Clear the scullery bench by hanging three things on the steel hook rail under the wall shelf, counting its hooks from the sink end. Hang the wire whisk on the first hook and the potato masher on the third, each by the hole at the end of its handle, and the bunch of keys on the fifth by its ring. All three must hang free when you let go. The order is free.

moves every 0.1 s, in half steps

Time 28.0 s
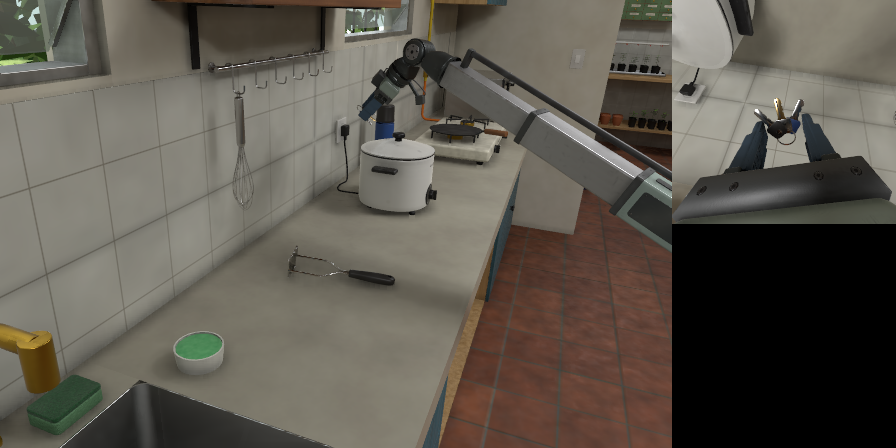C523 R520568625442574535477527406049e571537588

R440422546492522526500
R437428547489522527500
R433432546488520525500
R428436546486520527500
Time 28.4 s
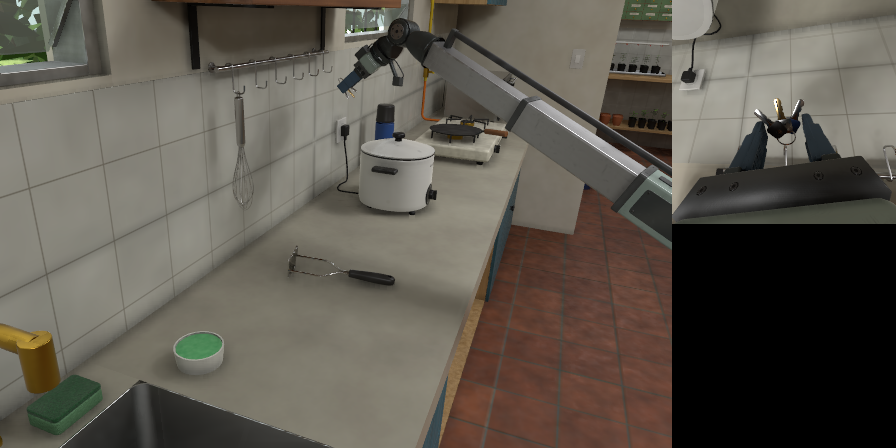C523 R506552635435565539458512410049e562526597

R429444544488518525500
R438464535489512519500
R449482526492508512500
R471492514
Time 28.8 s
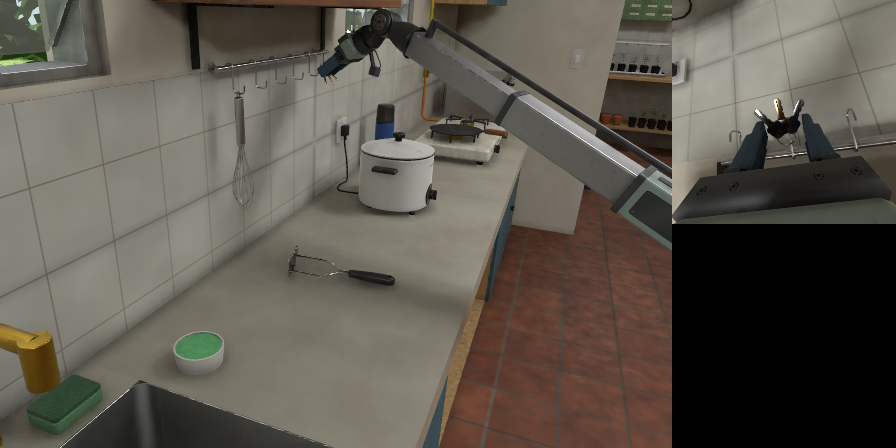C523 R493545642431560540449500414049e551521604

hold
hold
hold
R500502500
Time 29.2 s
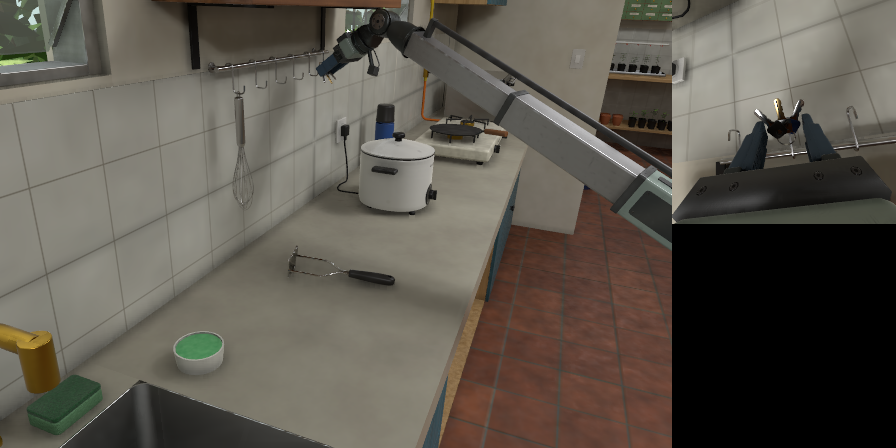C523 R493545642431560540449500414049e550521604

R498504503
R497506505
R495508504
R495508504
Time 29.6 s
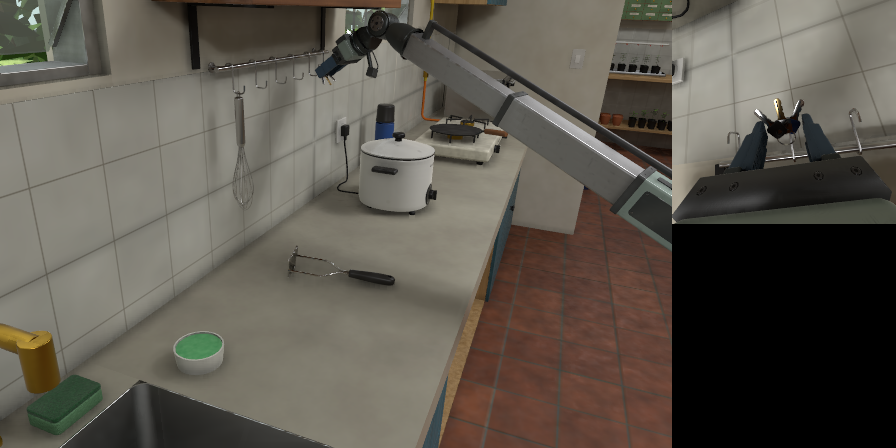C523 R492546643431560540449500414049e549522605

R495508504
R495508504
R496510502
R496510502
